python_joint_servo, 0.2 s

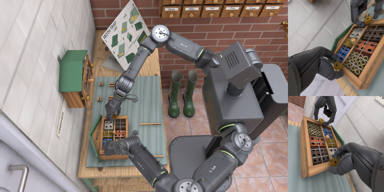R joints 111 29 -121 95 89 -34 28, 578 -44 919, 1 0 -100, 75 66 1, 28, tips 13 20 105, 20 61 105, 5 60 105, -8 34 55, -18 32 50. L joints 108 43 -115 102 72 -46 49, 580 142 918, 1 0 -100, -93 36 -1, 28, tips 13 -18 104, 20 -58 105, 5 -60 105, -8 -34 55, -18 -33 50. Torso joints 646. Base. Camera 457 539 1953, -3 -56 -83, -100 4 1
right.servo_j([1.930, 0.504, -2.108, 1.650, 1.560, -0.591, 0.486])
right.gripper.move(0.028)
right.move_thumb(0.013, 0.020, 0.105)
right.move_index(0.020, 0.061, 0.105)
right.move_middle(0.005, 0.060, 0.105)
right.move_ring(-0.008, 0.034, 0.055)
right.move_little(-0.018, 0.032, 0.050)
left.servo_j([1.879, 0.758, -2.015, 1.788, 1.250, -0.799, 0.850])
left.gripper.move(0.028)
left.move_thumb(0.013, -0.018, 0.104)
left.move_index(0.020, -0.058, 0.105)
left.move_middle(0.005, -0.060, 0.105)
left.move_ring(-0.008, -0.034, 0.055)
left.move_little(-0.018, -0.033, 0.050)
torso.move(0.646)
base.move(0.000, 0.000, 0.000)

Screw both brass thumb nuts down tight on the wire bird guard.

right.servo_j([1.680, 0.551, -1.773, 1.433, 1.985, -0.820, -0.498])
right.gripper.move(0.019)
right.move_thumb(0.012, 0.025, 0.105)
right.move_index(0.020, 0.057, 0.105)
right.move_middle(0.006, 0.055, 0.105)
right.move_ring(-0.008, 0.034, 0.054)
right.move_little(-0.018, 0.032, 0.051)
left.servo_j([1.883, 0.649, -2.007, 1.819, 1.053, -1.136, 1.496])
left.gripper.move(0.020)
left.move_thumb(0.013, -0.022, 0.104)
left.move_index(0.020, -0.056, 0.105)
left.move_middle(0.005, -0.055, 0.105)
torso.move(0.645)
